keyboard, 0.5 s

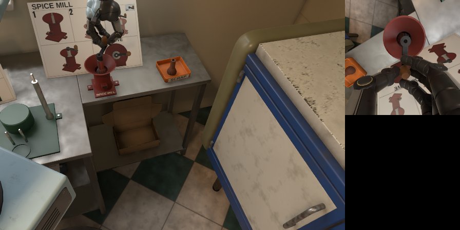R -187 680 861, -3 100 -2, -98 -3 21, 18, tips 0 -17 175, 30 4 174, 0 25 177, -30 4 174. Base. Camera 879, 9 80 60, 99 -11 0

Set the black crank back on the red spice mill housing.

> z32 thumb 0 -34 6 index 0 19 3 middle 0 31 7 ring 0 21 3
